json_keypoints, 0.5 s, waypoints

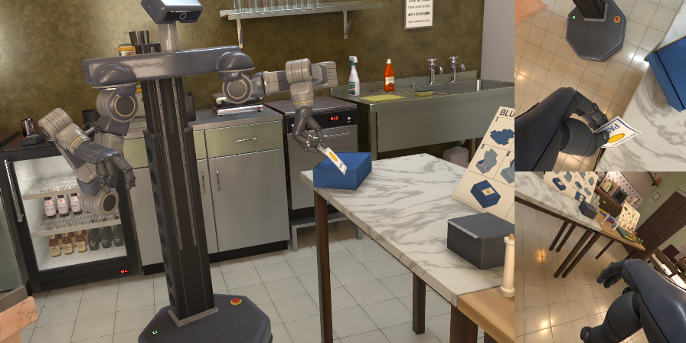R 335 -301 990, 21 16 -97, 79 56 26, 71, tips 16 4 124, 23 89 125, 6 90 125, -10 40 66, -21 39 60. L 441 291 1005, 46 48 -74, 52 53 67, 0, tips 15 -41 124, 23 -52 125, 6 -53 125, -10 -43 56, -22 -42 51. Base. Camera 1538 -527 1335, -85 45 -28, 49 87 -8
{"right": {"points": [310.0, -319.2, 1106.3, 299.1, -325.8, 978.7, 370.6, -275.3, 1002.1], "thumb": [15.5, 3.9, 124.1], "index": [23.2, 89.1, 124.9], "middle": [6.2, 89.7, 125.4], "ring": [-9.7, 40.2, 65.6], "little": [-21.4, 39.1, 59.6]}, "left": {"points": [385.6, 233.5, 1094.1, 446.4, 296.7, 1011.7, 436.1, 286.1, 998.3], "thumb": [14.8, -40.9, 123.6], "index": [23.5, -51.8, 125.1], "middle": [6.0, -52.5, 124.6], "ring": [-9.9, -42.8, 55.5], "little": [-22.0, -42.0, 50.7]}, "base": [0.0, 0.0, 0.000]}

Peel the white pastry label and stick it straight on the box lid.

{"right": {"points": [303.9, -316.1, 1108.1, 294.1, -322.5, 980.5, 365.2, -272.6, 1004.3], "thumb": [15.5, 4.0, 124.2], "index": [23.2, 89.5, 124.9], "middle": [6.3, 89.6, 125.3], "ring": [-9.7, 40.1, 65.0], "little": [-21.2, 39.1, 59.7]}, "left": {"points": [380.5, 236.7, 1096.4, 441.2, 299.8, 1013.7, 430.8, 289.0, 1000.3], "thumb": [14.8, -49.9, 120.6], "index": [22.7, -46.8, 123.2], "middle": [6.0, -49.5, 123.6], "ring": [-10.0, -43.0, 55.2], "little": [-21.6, -42.0, 50.7]}, "base": [-75.8, 93.5, -0.071]}
